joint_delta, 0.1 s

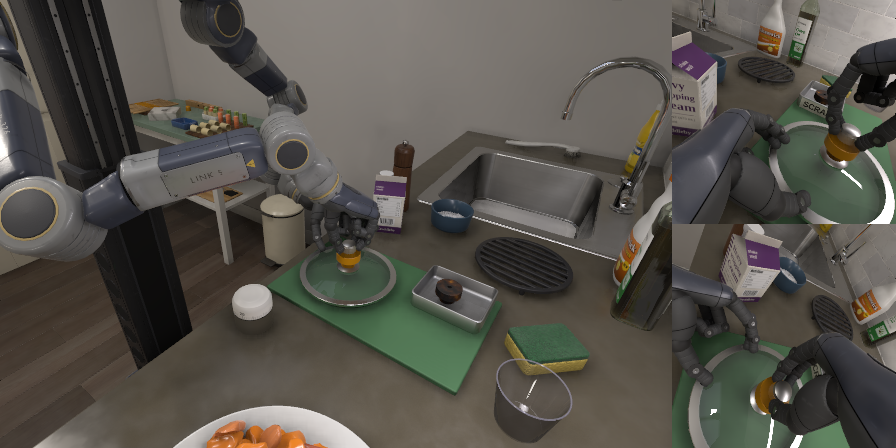R joints 7 51 -60 73 51 -65 -13, 513 89 86, 0 0 -100, 45 89 -1, 18, tips 14 30 124, 24 62 125, 6 64 125, -10 41 58, -21 41 52. L joints 85 43 -139 106 -43 -48 152, 460 141 37, 57 -55 -61, -74 -67 -9, 60, tips 19 -11 125, 24 -85 126, 9 -86 124, -9 -40 65, -21 -39 59. Torso joints 711. Base. Camera 806 -385 461, -48 71 -52, 82 57 2

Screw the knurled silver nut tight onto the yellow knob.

R473463498562280464825485t503513496i498491497m499492497r500501499l500500499 L496498503492510500496502t496502500i500500500m497500501r500500500l500500500 B500500500
